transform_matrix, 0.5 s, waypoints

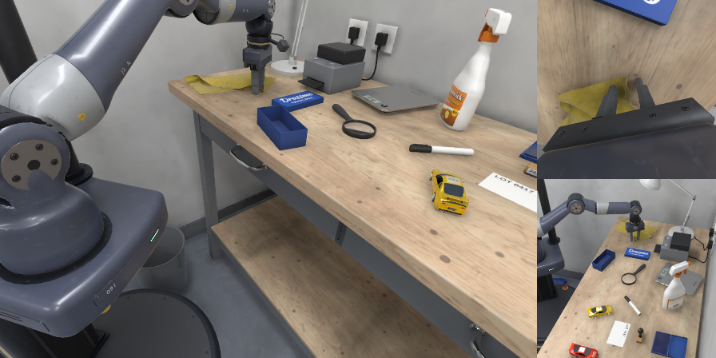R 219 634 918, 0 0 -100, -8 -100 0, 34. Camera 466 -232 1224, -18 79 -59, 97 25 4
matrix: 0.997 -0.083 -0.002 0.219 -0.083 -0.997 0.000 0.634 -0.002 0.000 -1.000 0.918; gripper: 0.034

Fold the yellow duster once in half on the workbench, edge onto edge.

matrix: 0.997 -0.083 -0.002 0.218 -0.083 -0.997 0.000 0.634 -0.002 0.000 -1.000 0.918; gripper: 0.000
